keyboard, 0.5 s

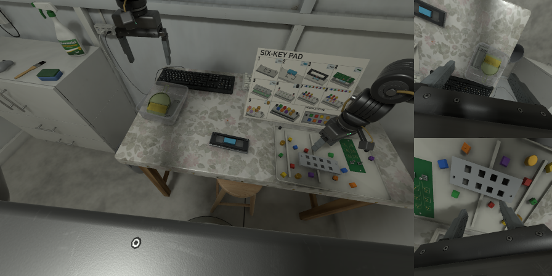R 444 519 317, 0 100 0, -95 0 -32, 65. L -181 276 487, 0 100 0, -100 0 10, 110. Base. Camera 601, 0 83 56, 100 0 0

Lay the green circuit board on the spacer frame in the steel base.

R> d110 f2 s19 e17
